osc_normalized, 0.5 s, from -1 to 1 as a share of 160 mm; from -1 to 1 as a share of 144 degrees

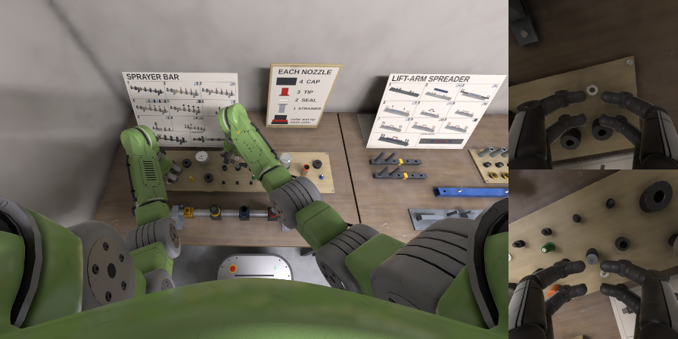R 517 63 49, 0 0 -100, 36 93 0, 18, tips 18 -17 130, 18 17 131, -18 17 130, -18 -17 130. L 456 341 25, 0 0 -100, 27 96 0, 18, tips 18 17 130, 18 -17 131, -18 -17 130, -18 16 130. Base. Head 0 63. Camera 97 2 800, 45 0 -89, 0 -100 0

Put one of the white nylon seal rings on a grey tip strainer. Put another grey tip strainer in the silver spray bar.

[0.000, 0.000, -0.101, 0.002, 0.000, 0.000, 0.81, 0.000, 0.028, 0.000, 0.000, -0.026, 0.000, 0.000, -0.024, 0.000, 0.000, 0.024, 0.000, 0.010, -0.005, -0.116, 0.000, 0.000, 0.000, 0.81, 0.000, -0.028, 0.000, 0.000, 0.022, 0.001, 0.000, 0.016, 0.000, 0.000, -0.024, 0.000, 0.000, 0.000, 0.000, 0.000, 0.000]
